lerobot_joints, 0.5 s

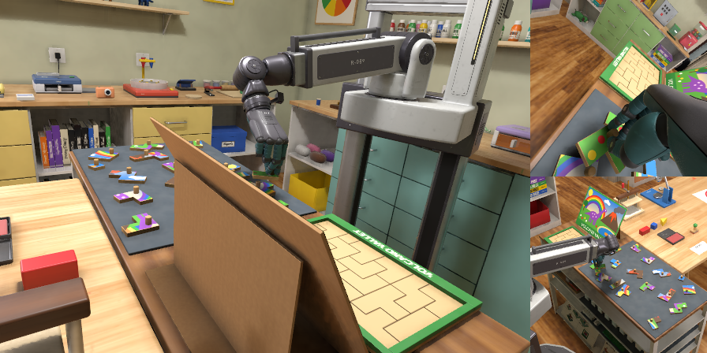R joints 24 80 15 36 -85 -99, 518 -88 79, 0 -2 -100, 33 94 -2, 2, tips 15 40 122, 24 62 123, 6 52 122, -8 30 72, -17 31 64. Torso joints 645. Base. Camera 1194 398 360, -76 -56 -34, -62 78 9
{"j1.pos": 23.5, "j2.pos": 80.2, "j3.pos": 14.9, "j4.pos": 36.0, "j5.pos": -84.6, "j6.pos": -99.3, "grip.pos": 2, "thumb_x.pos": 14.8, "thumb_y.pos": 39.9, "thumb_z.pos": 121.6, "index_x.pos": 24.0, "index_y.pos": 61.8, "index_z.pos": 122.7, "middle_x.pos": 6.2, "middle_y.pos": 51.7, "middle_z.pos": 122.5, "ring_x.pos": -8.4, "ring_y.pos": 29.6, "ring_z.pos": 72.3, "little_x.pos": -17.3, "little_y.pos": 31.0, "little_z.pos": 64.2, "t1.pos": 645.3, "forward.pos": 0.0, "left.pos": 0.0, "turn_left.pos": 0.0}

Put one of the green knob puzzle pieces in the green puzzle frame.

{"j1.pos": 8.7, "j2.pos": 80.3, "j3.pos": 26.8, "j4.pos": 37.0, "j5.pos": -80.9, "j6.pos": -94.2, "grip.pos": 0, "thumb_x.pos": 15.2, "thumb_y.pos": 43.1, "thumb_z.pos": 120.7, "index_x.pos": 22.9, "index_y.pos": 59.8, "index_z.pos": 122.0, "middle_x.pos": 6.2, "middle_y.pos": 51.6, "middle_z.pos": 122.2, "ring_x.pos": -8.6, "ring_y.pos": 29.6, "ring_z.pos": 71.5, "little_x.pos": -16.5, "little_y.pos": 31.2, "little_z.pos": 64.7, "t1.pos": 645.3, "forward.pos": 0.2, "left.pos": -0.1, "turn_left.pos": 0.0}
